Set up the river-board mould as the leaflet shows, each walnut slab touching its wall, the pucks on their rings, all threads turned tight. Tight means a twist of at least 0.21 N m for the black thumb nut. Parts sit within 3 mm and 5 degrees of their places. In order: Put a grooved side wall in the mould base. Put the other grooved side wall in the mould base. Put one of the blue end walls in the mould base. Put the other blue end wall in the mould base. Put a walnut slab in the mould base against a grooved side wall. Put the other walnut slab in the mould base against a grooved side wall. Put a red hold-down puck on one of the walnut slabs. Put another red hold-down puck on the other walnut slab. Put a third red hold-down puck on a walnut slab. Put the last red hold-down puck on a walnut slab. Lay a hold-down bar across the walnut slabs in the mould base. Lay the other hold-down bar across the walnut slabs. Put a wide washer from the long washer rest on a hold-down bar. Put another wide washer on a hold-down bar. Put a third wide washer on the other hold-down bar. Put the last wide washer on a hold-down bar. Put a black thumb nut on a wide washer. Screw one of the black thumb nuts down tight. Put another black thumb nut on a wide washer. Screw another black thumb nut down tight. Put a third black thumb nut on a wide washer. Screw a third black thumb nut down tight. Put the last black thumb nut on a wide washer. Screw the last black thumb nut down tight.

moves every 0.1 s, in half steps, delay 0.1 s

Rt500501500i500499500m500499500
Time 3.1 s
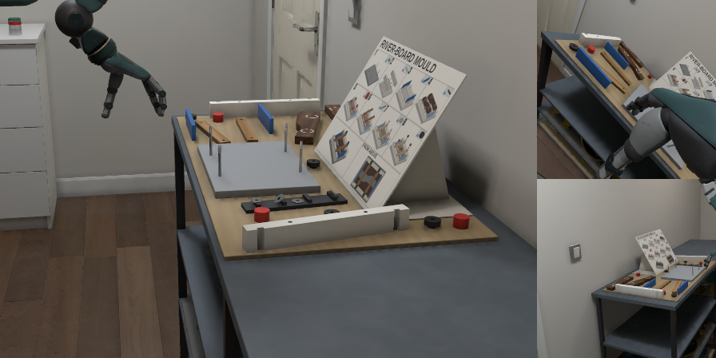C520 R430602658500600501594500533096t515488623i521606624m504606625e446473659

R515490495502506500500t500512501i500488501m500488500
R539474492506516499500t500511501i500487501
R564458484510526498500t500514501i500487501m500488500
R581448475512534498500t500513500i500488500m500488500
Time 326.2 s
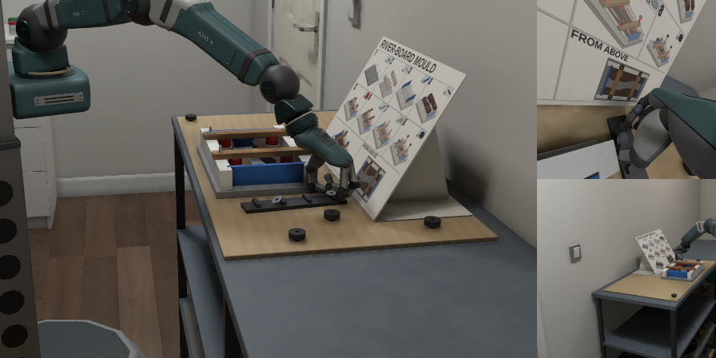C520 R535626592500600500583500444010t517529606i518563608m507544575e441542651

Ri501497498m500500497
Rt501503499m500500497
Rm500500497
R500500500i500496499m500500497
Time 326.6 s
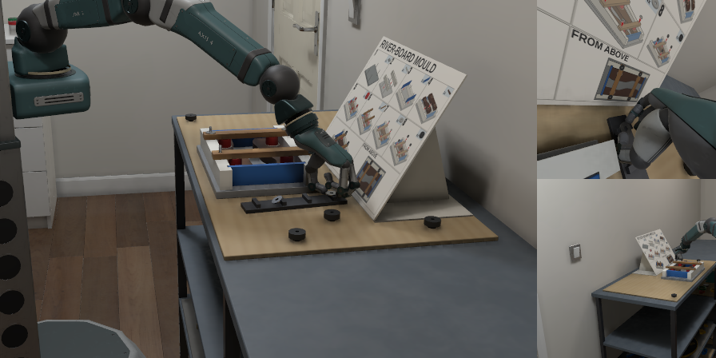C520 R535627592500600500583500444009t517530606i518563607m507544572e441542651

Rt501503499m500500497
Rm500500497
Rt501502499i500497499
Rt500501500i500499500m500500501
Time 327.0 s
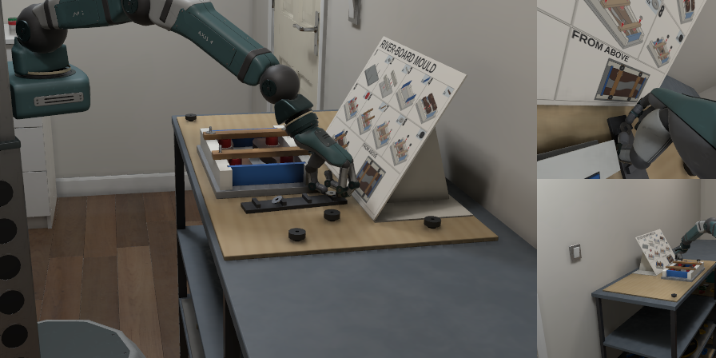C520 R535626592500600500583500444008t516530607i518563608m507544568e441542651

Rt500499500i500501500
Rt500496501i500503499
Rt500495501i500505500
Rt500496500m500500501
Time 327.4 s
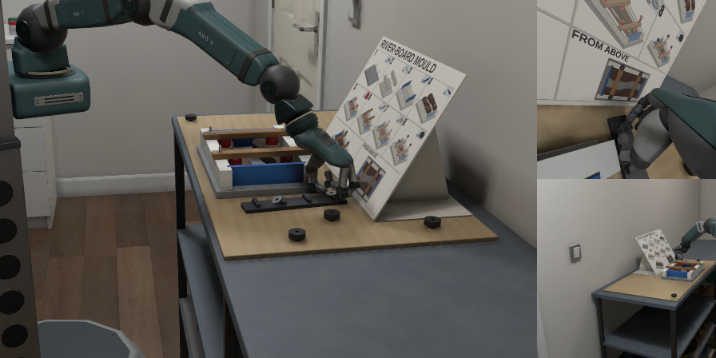C520 R535627592500600500583500444011t516528607i518564607m507544569e441542651

Rm500500503
Rt501500499m500500504
hold
hold
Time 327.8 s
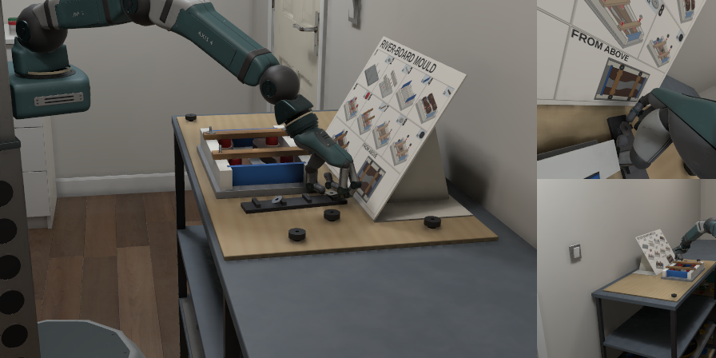C520 R535627592500600500583500444016t517525607i518568608m507544573e441542651

Ri499501500m500500501
hold
R500498500
R500490500
R500482500
R500472502
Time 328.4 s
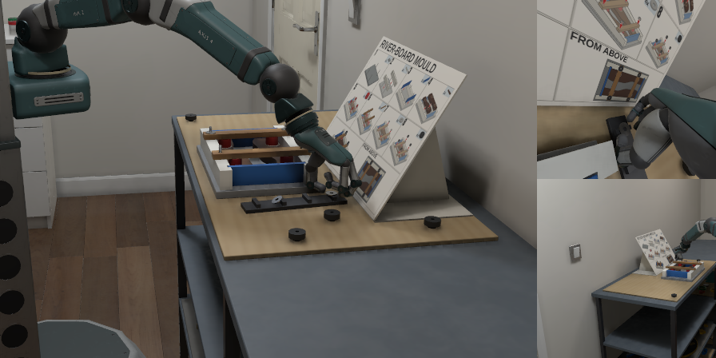C520 R535625592500600500583500444016t517525606i517569608m507544574e441542651

R500466502
R500462500
R498466500
R500476500
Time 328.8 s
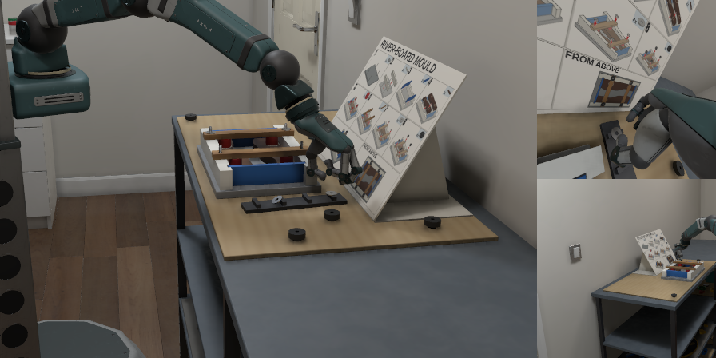C520 R535618592500600500583500444016t517525606i517569608m507544574e440538652

hold
hold
hold
R486500492492496496500i500499500
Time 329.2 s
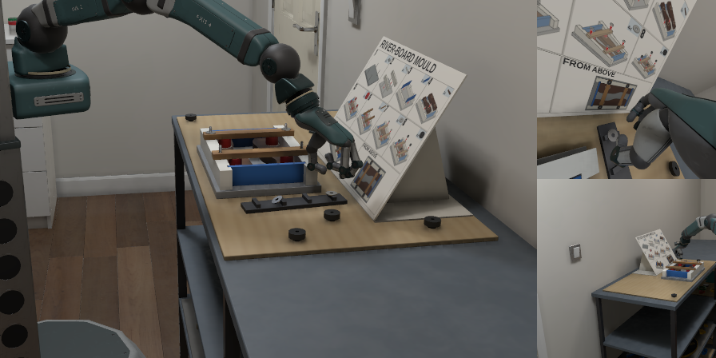C520 R535617592500600500583500444016t517525606i517569608m507544574e439537652

R472500484484490494500
R460500479476486492500
R454502477472486492500
R452502477470486492500
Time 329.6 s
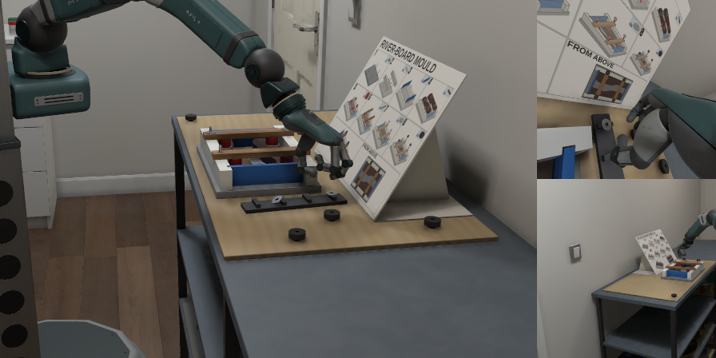C520 R529617588505599487586490451015t517525606i517568608m507544574e436530652

R454502479470488494500
R460502483476490496500
R470502486482494498500
R484500492490496500500
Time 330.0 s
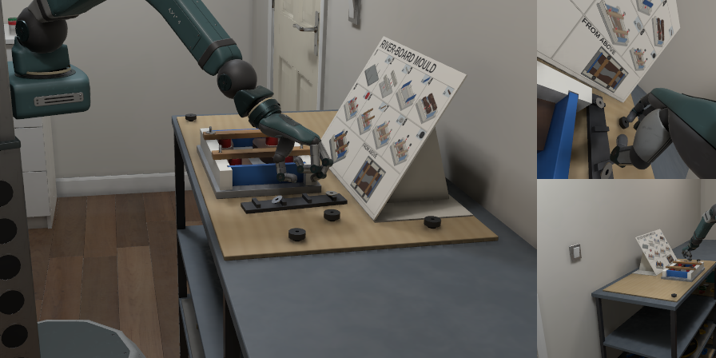C520 R521617584510595469589478461015t517525606i517568608m507544574e431522652

hold
hold
hold
R500518500
R502532500
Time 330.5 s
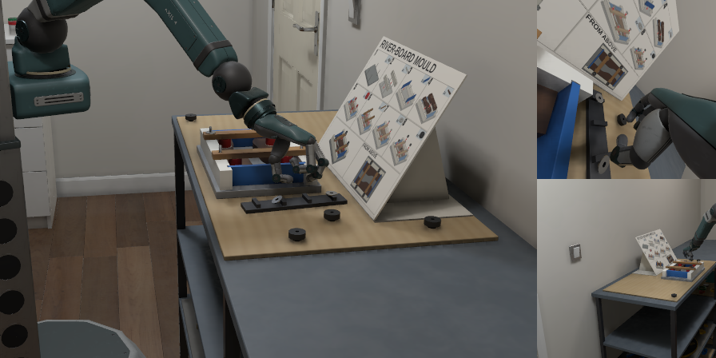C520 R519617583510594467590477463015t517525606i517568608m507544574e430521652

R500534500
R496526498500502498500
R490516498
R488508496
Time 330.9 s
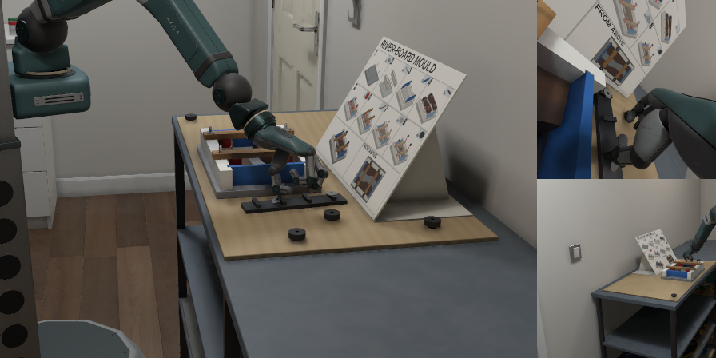C520 R519623583511594467590476462015t517525606i517568608m507544574e432525650

R488502496500502500500
R486502496
R486502496500502500500
R486504494
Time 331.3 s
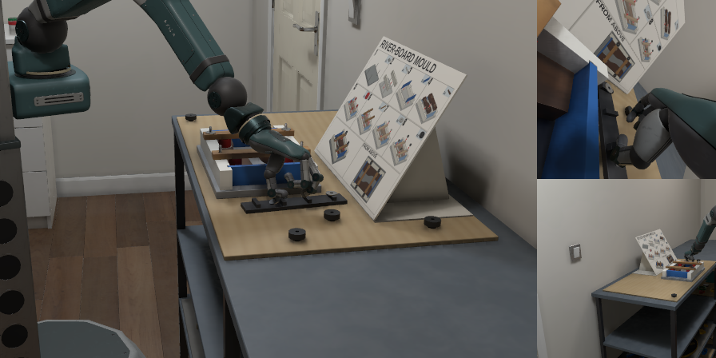C520 R517624582511594467589476461015t517526606i517568608m507544574e431524650

R488502494
R488502496502502500500
R490494500504504500500
R494488502508504502500t500499501
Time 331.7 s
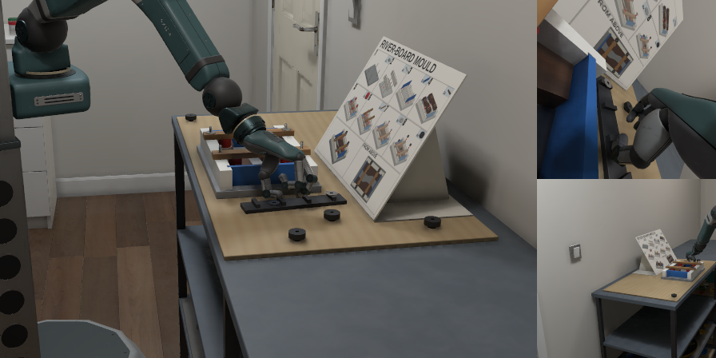C520 R514624581510594467588476460014t517526606i517568608m507544574e430523649

R494484502512506502500
R492486500514510502500
R490486500516510502500
R490486502516510502500
